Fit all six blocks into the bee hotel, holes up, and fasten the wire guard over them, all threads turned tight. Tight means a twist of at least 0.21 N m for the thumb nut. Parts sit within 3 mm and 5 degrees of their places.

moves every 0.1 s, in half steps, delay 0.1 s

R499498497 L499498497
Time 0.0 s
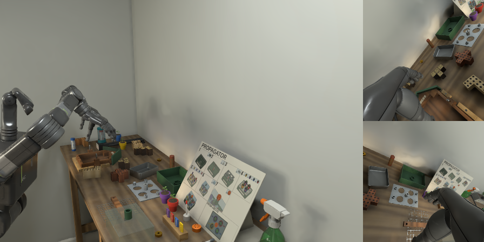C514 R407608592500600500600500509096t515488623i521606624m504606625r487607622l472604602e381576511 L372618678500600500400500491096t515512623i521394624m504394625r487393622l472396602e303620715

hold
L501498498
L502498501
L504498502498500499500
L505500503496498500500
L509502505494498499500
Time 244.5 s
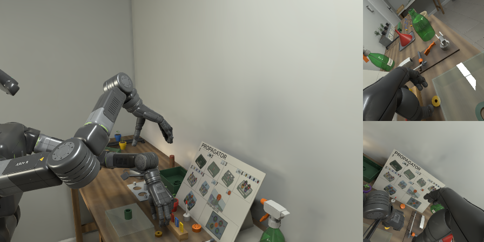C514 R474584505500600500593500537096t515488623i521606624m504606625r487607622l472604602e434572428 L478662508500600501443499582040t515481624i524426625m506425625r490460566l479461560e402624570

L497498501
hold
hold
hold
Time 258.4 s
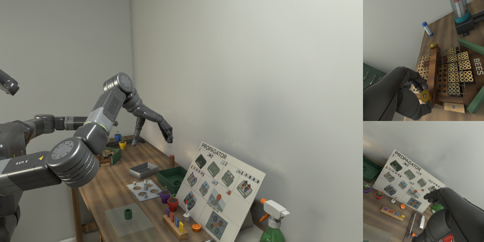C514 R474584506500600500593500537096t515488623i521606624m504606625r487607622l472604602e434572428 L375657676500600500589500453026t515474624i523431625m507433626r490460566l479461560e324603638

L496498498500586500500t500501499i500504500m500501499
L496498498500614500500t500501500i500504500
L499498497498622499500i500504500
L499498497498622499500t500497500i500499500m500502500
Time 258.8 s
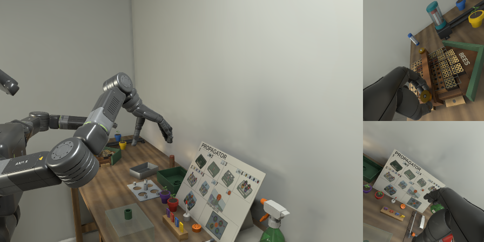C514 R474583505500600500593500537096t515488623i521606624m504606625r487607622l472604602e434572428 L374657676500600500552500414023t515474625i524436625m507435625r490460566l479461560e309596637

L499498497500620500500t500491498i500501499m500504499r500500498l500500498
L500498496501622498500t501486496i499504498m499506498r500500497
L500496496499620497500i499506498m499506498r500500497l501500497e431454468
L499496497499602497500t500488497i499507498r500500497
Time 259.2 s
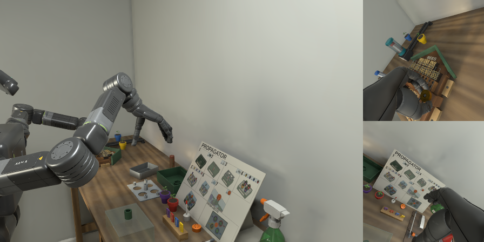C514 R474584505500600500593500537096t515488623i521606624m504606625r487607622l472604602e434572428 L374658676499600500483500401020t516471624i524435625m506437625r490460565l479461558e296587633

L501496498499582497500t499490498i499509498r500500497l501499497e479462484
L499496497498568499500r500500497
L501496498498566499500i499508498r500500497l500500498
L501496498499564497500t500490497m500507498r500500497l500500498
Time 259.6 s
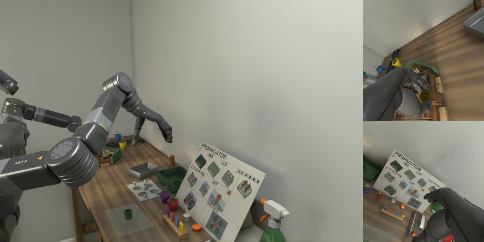C514 R474584506500600500593500537096t515488623i521606624m504606625r487607622l472604602e434572428 L374657676499600500430499429019t516470624i524435625m506437625r490460561l479460555e291580629

L499496497499562497500
L499496497500562500500r500499498l500499498
L499496497500566500500
L499496497500578500500
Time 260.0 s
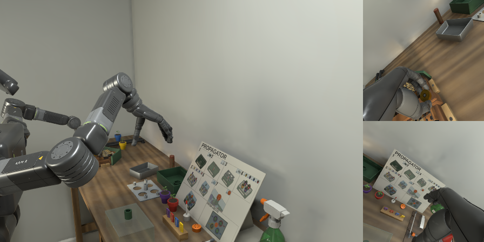C514 R474584505500600500593500537096t515488623i521606624m504606625r487607622l472604602e434572428 L374657676500600500407500463019t515471624i524435625m506437625r491460558l479460553e290582629

L499496497500586500500r499499499l500499499
L500496496500598500500
L499496497500610500500
L499494497501592498500t500495499i500503499m500503499
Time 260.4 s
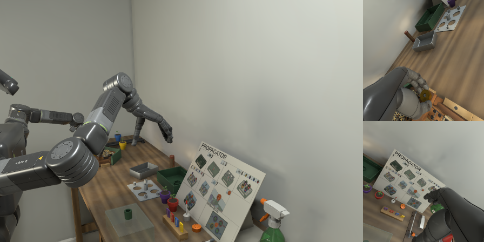C514 R474583505500600500593500537096t515488623i521606624m504606625r487607622l472604602e434572428 L375657676500600500404500527020t515471624i524435625m505437625r490459557l478459551e301592635

L499494497500556500500t500499500i500499500m500499500r501500500l500501500
L499494497500494500500t500501500
L497496496499434502500t500501500i500498500m500498500
L496498495500400500500t500501500i500497500m500497500
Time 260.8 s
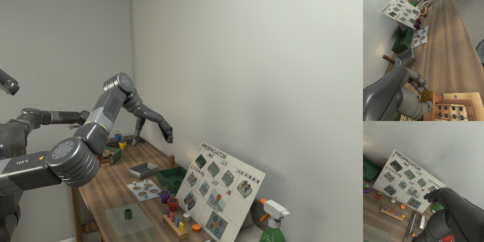C514 R474584506500600500593500537096t515488623i521606624m504606625r487607622l472604602e434572428 L375657676500600500413500549023t516473625i524434625m505436625r491459557l478459551e302593635

L496498495500396500500t500503500i500496500m500496500
L499498497502404501500t500506500i500495500m500492500r499501502l500500503
L501498498502418501500t500505500m501493500r499501506l501501503
L502498496501432498500m501496500l501501506
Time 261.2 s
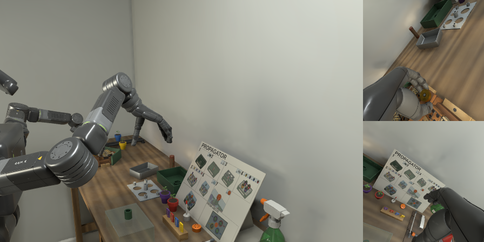C514 R473583505500600500593500537096t515488623i521606624m504606625r487607622l472604602e434572428 L374657676499600500401499484033t515477625i524429625m506429626r490460558l478460553e291584630

L501498498501438498500
L501496498500440500500r500500502l500500504
L502498496500440500500r500500502
L502498496500440500500r500500502e500498500
